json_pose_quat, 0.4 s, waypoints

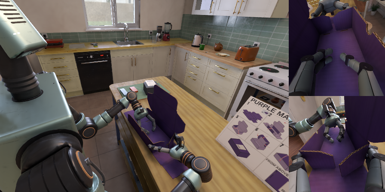R 499 -100 897, 6 96 -26, 99 -8 -7, 126, tips 0 -87 139, 12 75 145, -12 77 145. L 499 17 871, 2 -83 -56, -95 15 -26, 18, tips 0 16 145, 12 -18 147, -12 -18 147. Base. Camera 114 -441 1473, 50 69 -52, 82 -58 3
{"right": {"position": [0.499, -0.100, 0.897], "rotation": [0.431, -0.598, -0.523, -0.429], "gripper": 0.126, "thumb": [0.000, -0.087, 0.139], "index": [0.012, 0.075, 0.145], "middle": [-0.012, 0.077, 0.145]}, "left": {"position": [0.499, 0.017, 0.871], "rotation": [0.271, 0.527, -0.708, 0.385], "gripper": 0.018, "thumb": [0.000, 0.016, 0.145], "index": [0.012, -0.018, 0.147], "middle": [-0.012, -0.018, 0.147]}, "base": [0.000, 0.000, 0.000]}

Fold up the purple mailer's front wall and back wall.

{"right": {"position": [0.501, -0.097, 0.895], "rotation": [0.431, -0.598, -0.522, -0.429], "thumb": [0.000, -0.081, 0.142], "index": [0.012, 0.071, 0.147], "middle": [-0.012, 0.070, 0.148]}, "left": {"position": [0.499, 0.017, 0.855], "rotation": [0.268, 0.534, -0.709, 0.375], "gripper": 0.042, "thumb": [0.000, 0.039, 0.149], "index": [0.012, -0.020, 0.147], "middle": [-0.012, -0.024, 0.149]}}
